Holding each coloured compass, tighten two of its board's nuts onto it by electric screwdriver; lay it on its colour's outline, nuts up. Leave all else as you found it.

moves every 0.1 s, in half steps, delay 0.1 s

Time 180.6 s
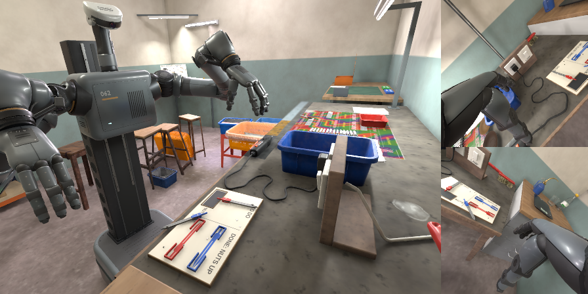C522 R417555340499600500574501433096t517487622i529606624m506607625r482607621e337567382 L516537426500600500425500566096t517513622i529394623m506393625r482393621e504533522

hold
B501500505
B505500519
R502500500 L502500502 B510500539
R506500501 B513501555
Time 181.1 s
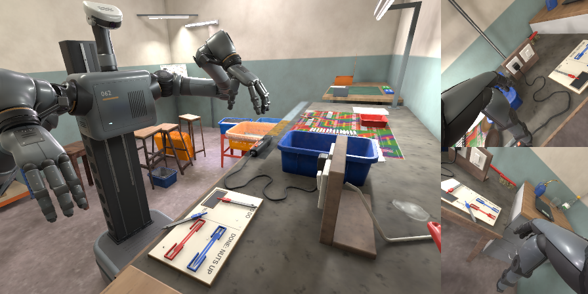C522 R422555340499600500576500436096t517487622i529606624m506607625r482607621e339567381 L518536430500600500423500564096t517513622i529394623m506393625r482393621e504533524

R508500503 B515501563
L502500504 B515501562
B514501554
B511501542
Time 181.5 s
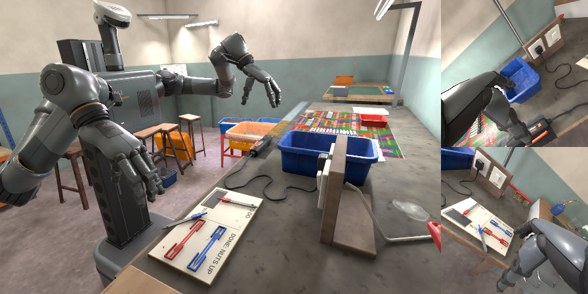C522 R458555348499600500588501452096t517487622i529606623m506607625r482607621e371566370 L534537456499600500412500547096t517513622i529394623m506393625r482393621e500533545

L498500498 B506500524
R496500498
L496498496
hold
